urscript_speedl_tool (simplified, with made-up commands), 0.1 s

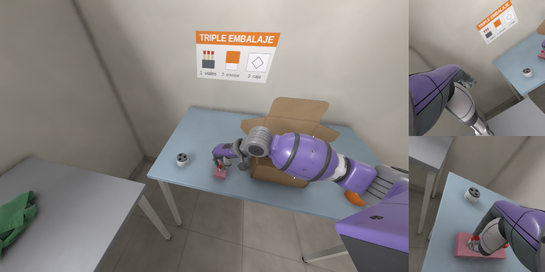R 67 473 335, 0 100 0, -79 0 62, 3, tips 15 33 124, 16 58 126, 7 44 66, -10 41 58. L -428 177 131, 5 97 25, -22 26 -94, 96, tips 15 12 123, 21 -106 124, 4 -106 125, -13 -107 122. Base. Camera 530, 0 67 74, 100 0 0

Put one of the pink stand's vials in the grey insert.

right: speedl(in_tool([0.015, 0.051, -0.091, 0.00, 0.00, -0.04]), a=5)
right: rq_move(255)
right: set_thumb([0.000, 0.000, 0.000])
right: set_index([0.000, 0.000, 0.000])
right: set_middle([0.000, 0.001, -0.012])
right: set_ring([0.000, 0.000, 0.000])
left: speedl(in_tool([0.000, 0.000, 0.000, 0.00, 0.00, 0.00]), a=5)
left: rq_move(0)
left: set_thumb([0.000, 0.000, 0.000])
left: set_index([0.000, 0.000, 0.000])
left: set_middle([0.000, 0.000, 0.000])
left: set_ring([0.000, 0.000, 0.000])
set_base([0.000, 0.000, 0.00])
